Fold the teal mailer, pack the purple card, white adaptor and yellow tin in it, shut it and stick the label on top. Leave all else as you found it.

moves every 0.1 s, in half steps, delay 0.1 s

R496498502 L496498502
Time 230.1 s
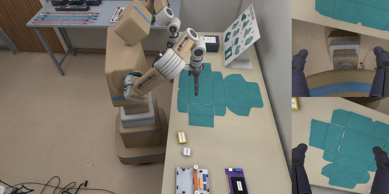C551 R546703431500600500490500600126t500426646i500574647e509626388 L523708489500600500509500400126t500575646i500426647e503629541

R496492502e509502500 L496494502
R498480501e521502497 L496482502e504490500
R498464501e529494495 L498464501e506476499
R496452502e528484498 L498450501e504466498
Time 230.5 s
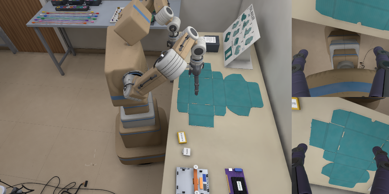C551 R546700431500600500491500600126t500426646i500574647e511627387 L523706489500600500510500400126t500575646i500426647e503628541

R496440502e517470503 L496440502e498458496
R496444502e507462506 L496446502e501458497
R497450504e503458505 L496452502e504460498
R497454504e501456506 L498454501e504460498
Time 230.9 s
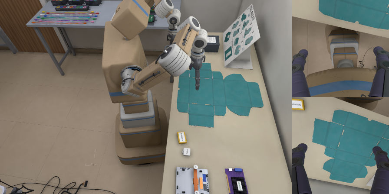C551 R546689431500600500491500600126t500426646i500574647e514621387 L523695489500600500509500400126t500575646i500426647e503620541

R499454503e500456504 L499454503e504462498
R498454501e500456504 L499454503e504462498
R496456502e502458504 L496456502e504462498
R496462502e504462503 L496460502e506466499
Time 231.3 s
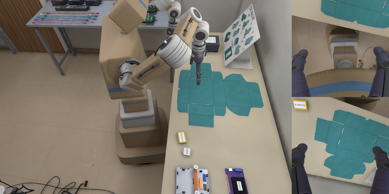C551 R546679431500600500490500600126t500426646i500574647e513610388 L523685489500600500509500400126t500575646i500426647e504610540

R496472502e506468499 L499472503e513474500
R498486501 L499486503e512490501
hold
hold
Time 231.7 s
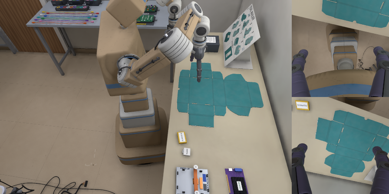C551 R546676431500600500490500600126t500426646i500574647e514605387 L523681489500600500509500400126t500575646i500426647e506607540

R496494502 L496496502
hold
B499500499
B491503491
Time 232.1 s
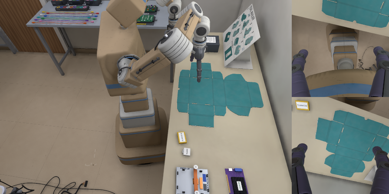C551 R546676431500600500491500600126t500426646i500574647e514605387 L523681489500600500509500400126t500575646i500426647e506607540

B477508476
B462514461
B451518450
B446520445
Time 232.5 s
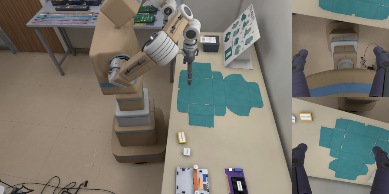C551 R531676427500600500498500600126t500426646i500574647e500605386 L513681486500600500502500400126t500575646i500426647e501607540

B446521444
B451519450
B463513462
B478507477
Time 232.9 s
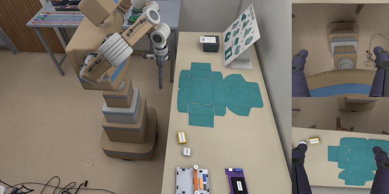C551 R499675423500600500514500599126t500426646i500574647e459605387 L491681484500600500486500401126t500575646i500426647e486607538

hold
hold
hold
hold
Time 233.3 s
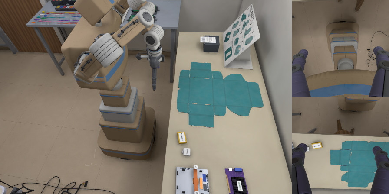C551 R497676422500600500516500599126t500426646i500574647e455605388 L490682483500600500484500401126t500575646i500426647e485607538

hold
hold
hold
hold
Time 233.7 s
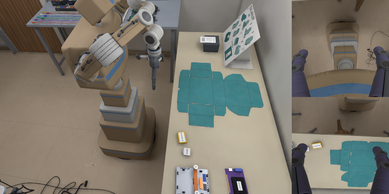C551 R497676422500600500516500599126t500426646i500574647e455605387 L489681483500600500484500401126t500575646i500426647e485607538

R499498503
hold
R499498503t500504500i500496500 L499498503500498500500t500496500i500505500
R510508502501500497500t500512500i500488500e503502501 L517508508495486503500t500488500i500512500e509504515
R526520499501500493500e504502500 L538520511489470505500t500488500i500512500e518508534
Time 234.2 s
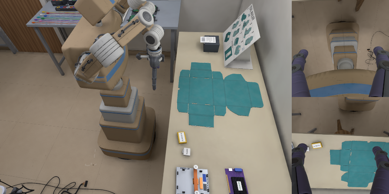C551 R497676422500600500516500599126t500428646i500571647e455605388 L490681483500600500486500401126t500572646i500429647e486607539

R541530498504498489500t500510500i500489500e504504500 L563534517484454508500t500490500i500511500e533520551
R554538497505498487500t500507500i500490500e512512497 L578542521479442508500t500493500i500511500
R564546495505498482500t500506500i500489500e522526490 L585546522477436508500t500495500i500511500
R572554493506498480500t500505500i500489500e534542484 L588548523477432508500t500495500i500511500
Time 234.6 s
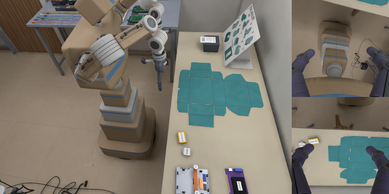C551 R507683421507600503515496599099t500441647i500557647e457608387 L503689486496599487520488403098t500559646i500444647e494614550

R576558493506498480500t500506500i500489500e540550481 L590550522477430508500t500494500i500511500
R578562492507500477500t500507500i500489500e538552482 L590550522477430508500t500493500i500511500
R580562491507500477500t500508500i500489500 L590550522477432508500t500492500i500511500
R579562490506500475500t500508500i500496500 L588550523476432509500t500492500i500505500
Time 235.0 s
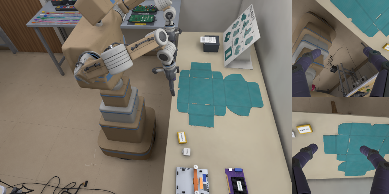C551 R521694420518598506513491599082t500448647i500546647e463615384 L520698489499596473559479422081t500553646i500455647e500623559

R580560491506500475500t500508500i500495500 L588550523476430509500t500492500i500505500
R578560492506500475500t500508500 L586548524476432509500t500492500
R577562490506500475500t500507500 L585548522474434510500t500492500
R577564490507500472500t500503499i500489498 L584548520472432511500t500496499i500511498
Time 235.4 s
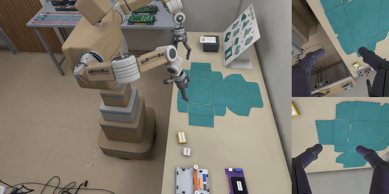C551 R538707418533594511511485598065t500457647i500539647e469626382 L539709493508591459589475463064t500543646i500462647e505637569

R577562490506502471500t500503500i500499500 L584548520472432511500t500497500i500501500
R577562490506502471500i500501500 L582546519471432509500t500499500i500499500
R578564492506502471500t500501500 L582548519469432510500
R577564490503502470500 L580546520469434510500
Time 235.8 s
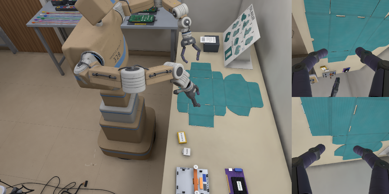C551 R557722416551585515508479597057t500462646i500536647e476643381 L559721498525582449597483519056t500538646i500465647e506654576

R575562491503504468500 L579546518468436508500
R574564492504504467500 L579546518468436508500i500499500
R565558492503504470500 L576546517466436507500
R558552493503504472500 L578546516465434505500
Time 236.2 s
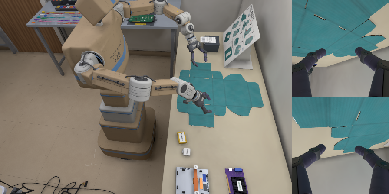C551 R573735414568572515505475597058t500462646i500537647e479660385 L576731502543573447578499562058t500538646i500464647e506668575

R548540493502504475500 L576544515466434503500
R536530496501502479500 L572540513468438502500
R521516497500502487500 L562536511470444501500
R506504499 L550528508475454498500
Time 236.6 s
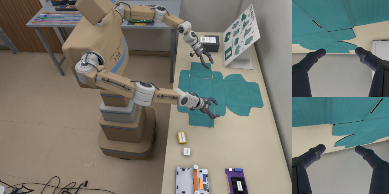C551 R583744413578561515503473596058t500462646i500537647e480671391 L593741506562564455543519588058t500538646i500463647e504680567

L528514503486472498500
hold
hold
hold
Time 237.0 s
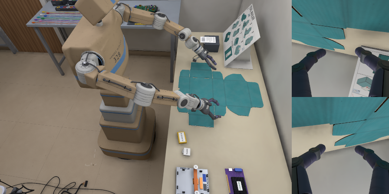C551 R583744413579560514503473596058t500462646i500537647e480672391 L599744507570560461528527592058t500538646i500463647e504683563

hold
hold
L496494500
R494494501 L493490499
R492492502
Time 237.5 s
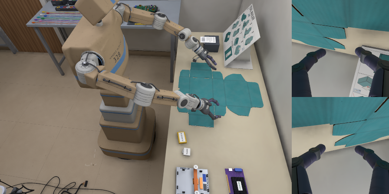C551 R583744413579560514503473596058t500462646i500537647e480672391 L599744507570560461528527592058t500538646i500463647e504683563

hold
hold
hold
R497514499 L496512500
R496530497502498499500 L496530500
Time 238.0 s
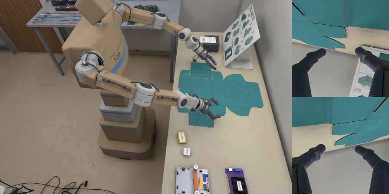C551 R583743413579560514503473596058t500462646i500537647e480672391 L598743507570560461528527592058t500538646i500463647e504683563

R493536499 L491536500498500501500
R484528499 L483530501
R473514504 L471512505
R460502505 L460504508
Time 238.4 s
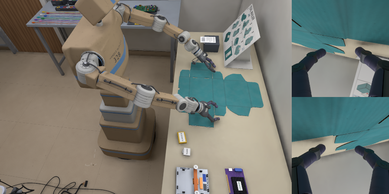C551 R582750413579560515502472596058t500462646i500537647e479677392 L598750506570560460528528592058t500538646i500463647e503686561

R451494508500500509500 L449494508502502508500
R442494509501498517500 L442494509503502516500
R438494509502496523500e497460475 L439494511505504524500e504474531
R434494509504496527500e496458478 L434496511506504526500
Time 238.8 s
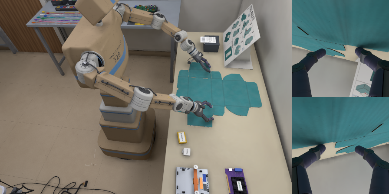C551 R572751414574565516504472596058t500462646i500537647e477670383 L587750508565565461527528592057t500537646i500463647e501685573

R432494510505494529500e495460480 L433494512506504528500
R433494512505494529500 L433494512505506529500
R430496511504496531500 L431494512505506531500
R433494512503496530500 L431494512505506531500
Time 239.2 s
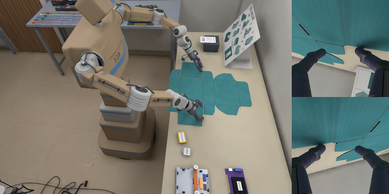C551 R558750416559578520506471595058t500462646i500537647e475662378 L573750511550578462525529592057t500537646i500463647e502681578

R436494510504496527500 L436494510505504529500
R442494509503496525500 L442496509505504524500
R451496508504496522500 L451496508503504521500
R463496506503496516500 L462496504503502516500
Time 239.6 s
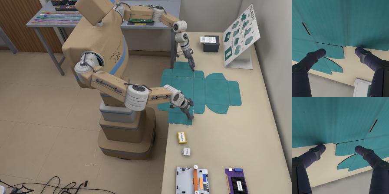C551 R545750418544587523509470595058t500462646i500537647e474658376 L560750513534587464522530593057t500537646i500463647e502678580

R478498504 L478496501502502510500
R491498500500500504500
R497498499
hold
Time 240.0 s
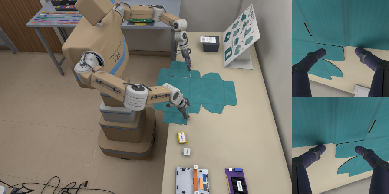C551 R541750419538589525510469595058t500463646i500537647e474658376 L557750513528589464521530593058t500537646i500463647e502678579

hold
hold
L498498501
R500498500
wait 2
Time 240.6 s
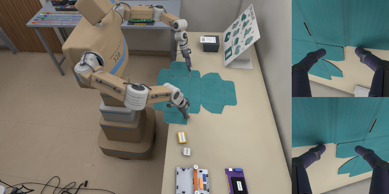C551 R542750419538589525510470595058t500462646i500537647e474658377 L557750513528589464521530593057t500537646i500463647e502678579

L498498501
hold
R502494499504498498500 L499488498503500501500
R509486496513498494500 L504470494505498502500
R514480491521498492500e486508480 L487460477511498506500
R518478487528496489500e479512474 L454462458518500511500
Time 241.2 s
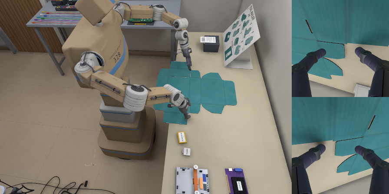C551 R543749419540587530508464593058t500462646i500537647e473658375 L558747513528590467520528594057t500537646i500463647e503676577

R518480487533494487500 L425474443524500513500e524462423
R515486489535492486500 L412486440525500515500e522452415
R512492492534492484500 L412492440522500514500e516450411
R509498496534492484500 L413498441519500513500e509456405
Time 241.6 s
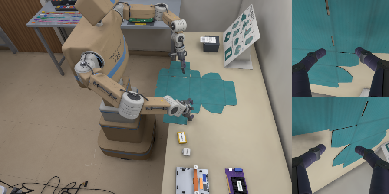C551 R547746417545574550501444583058t500462646i500537647e468662369 L543743502519596481518515597058t500537646i500463647e508668564

R509498496532492483500 L417502441517500512500e502456404
R506500495532492483500 L421506440514500511500e495458401
R505502496529494486500 L426512440514498511500e484466399
R505500497524496489500 L428516441511498510500e478470400
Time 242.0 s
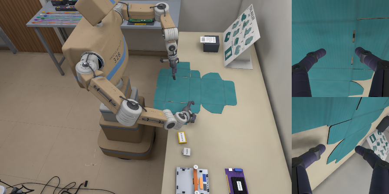C551 R549746416549554569488426566058t500462646i500537647e464675368 L524745488511599494517504599058t500537646i500463647e507658541

R503498501515496491500 L442526452509500509500e477490414
R499498503 L466534474e484512448
L485534492501500502500
L494526501500500500500
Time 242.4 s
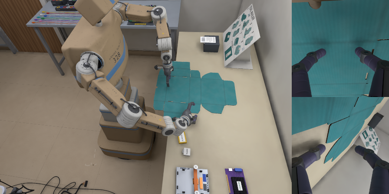C551 R550746416549547573484422561058t500462646i500537647e464680370 L517751481507600499516500599058t500537646i500463647e504658529

L496518502
L498512501
L499508503
hold
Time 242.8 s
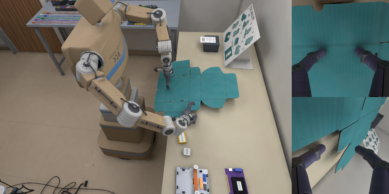C551 R550746416549547573484422561058t500462646i500537647e464680370 L516754481507600499516500599057t500538646i500464646e503660529

hold
Li500498501
hold
hold
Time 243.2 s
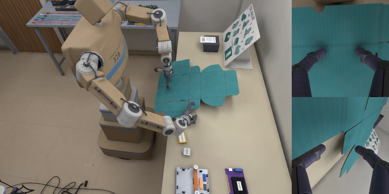C551 R550746416549547573484422561058t500462646i500537647e464680370 L516754481507600499516500599057t500538646i500464646e503660529

hold
R497496504
hold
Li500497501
Li500497500
hold
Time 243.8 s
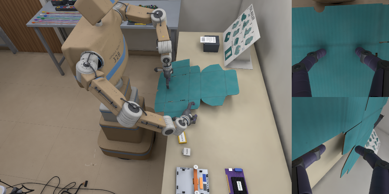C551 R550746416549547573484422561058t500462646i500537647e464680370 L516754481507600498516501599057t500538646i500464647e503660529

R498494505
R499494516
R501494530 Li500497501
R503496545498502501500
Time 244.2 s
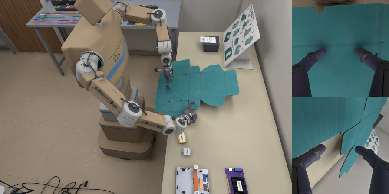C551 R550746418549547573484422561058t500462646i500537647e465679370 L516754481507600499516500599058t500538646i500463646e503660529

R507494552 L497498504
R506494546 L496492502
R504494538 L496482502
R499496522 L508472503499506498500i500497500
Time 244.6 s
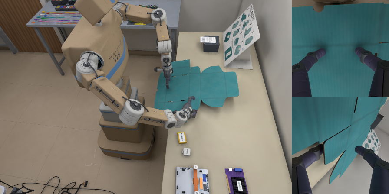C551 R552745427550548573485422561058t500462646i500537647e466679372 L516754481507600498516500599058t500538646i500463647e503660529

R498496510501500502500 L522468505500512496500
Rt500501500 L542472509498524492500
R496496502500500500500 L558480510498534490500i500502500
L568490513495538489500
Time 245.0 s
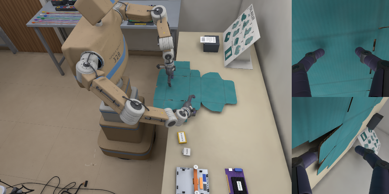C551 R552745428549548573486422561059t500462646i500537647e467679373 L523749481510599497528500596061t500538646i500460647e504656530

L569498512495536489500
L568510513495534489500
Rt500501500 L561518511495530489500
L537522509497520493500
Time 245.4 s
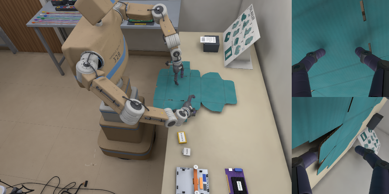C551 R552745428550547573485422561058t500462646i500537647e467679373 L537750483515598491551500586059t500538646i500462647e505655533

R497494504498500501500 L515522504497510495500
R496482511490502502500 L499520503
R497468521482504504500 L497520504i500501500
R501460535473506508500 L495520504501498502500i500502500
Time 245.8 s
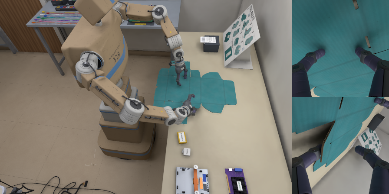C551 R552744429550551570487424564059t500461646i500537647e467678372 L541752483518598487557500582059t500538646i500462646e505657535

R505462544468508511500t500502500 L495520504501498502500i500502501
R513468556465510514500
R516480563465512514500t500503500
R517494569472510511500 Li500503502
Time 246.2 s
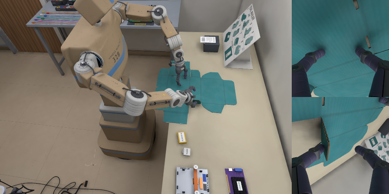C551 R553738438549568554497439579059t500461646i500537647e473665375 L541752483518598488557500582059t500538646i500462645e505658534

R514506573477510508500
R512520569488508508500
R510532559494508507500
R506536541498506505500t500502499e519520555
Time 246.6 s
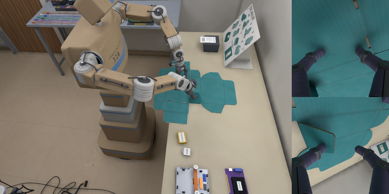C551 R557742452547578541506450587058t500463646i500537647e482663394 L541752483517598487557500582059t500538646i500462646e505658534

R500528529499506507500 Li500504502
R485500511504506509500
R466474498510508513500t500499500 Lt500500501
R448456487517510517500 Li500504502
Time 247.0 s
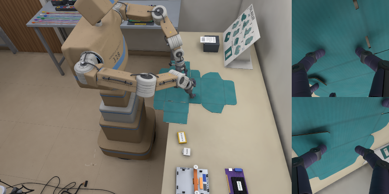C551 R554743455544580541513449585056t500465645i500537647e483663395 L541752483517598487557501582059t500538646i500462646e505658534

R433450485519512522500
R421462491519514522500t500498501 Lt500499501i500504502
R413480499518514520500 L495520504i500504502
R408496506517514518500e471504447 Lt500499501
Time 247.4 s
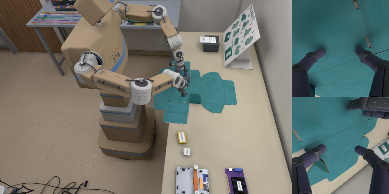C551 R539736453537580548529441576058t500462646i500537647e478660382 L541752483517598487557501582059t500538646i500462647e505658534

R408504510515514517500 Le499512487
R409510514514514516500
R409512514514514516500
R409512514516514515500 Lt500498501
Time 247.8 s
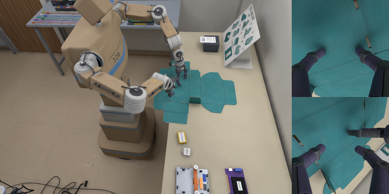C551 R523738455535578551541438567059t500462646i500537647e473662376 L541752483517598487557501582059t500538646i500463647e505657534

R408508516516514515500
R411506517516516515500
R413508516516516515500e475524479 Lt500498500i500504501
R417522517516518515500
